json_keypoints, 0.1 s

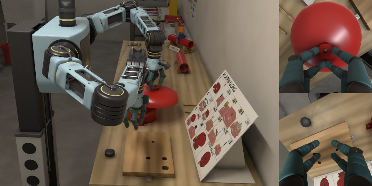R 320 -138 120, 0 0 -100, 37 93 0, 27, tips 18 -22 131, 19 21 131, -19 22 131, -19 -21 131. L 394 153 156, 1 0 -100, -70 -71 -1, 26, tips 19 21 130, 19 -22 131, -19 -6 126, -19 5 126. Base. Camera 340 -1209 733, 0 91 -41, 100 2 4
{"right": {"points": [320.3, -137.8, 239.8, 311.3, -159.4, 119.8, 328.8, -115.6, 119.9], "thumb": [18.5, -21.8, 130.8], "index": [18.6, 21.5, 131.1], "middle": [-18.6, 21.5, 130.7], "ring": [-18.6, -20.9, 130.5]}, "left": {"points": [393.2, 152.6, 276.5, 377.9, 136.3, 156.3, 410.3, 169.2, 156.6], "thumb": [18.5, 20.7, 130.2], "index": [18.6, -21.7, 131.1], "middle": [-18.6, -5.5, 125.8], "ring": [-18.6, 5.2, 126.0]}, "base": [0.0, 0.0, 0.000]}

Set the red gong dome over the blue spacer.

{"right": {"points": [320.1, -137.8, 239.9, 311.1, -159.4, 119.9, 328.6, -115.7, 119.9], "index": [18.6, 22.0, 131.0], "middle": [-18.6, 21.2, 130.5], "ring": [-18.6, -21.0, 130.5]}, "left": {"points": [392.4, 152.3, 270.4, 382.5, 141.0, 150.3, 404.7, 163.6, 150.6], "thumb": [18.6, 0.6, 122.2], "index": [19.6, 11.2, 114.1], "middle": [-18.6, 8.1, 117.3], "ring": [-18.6, -8.6, 117.4]}}
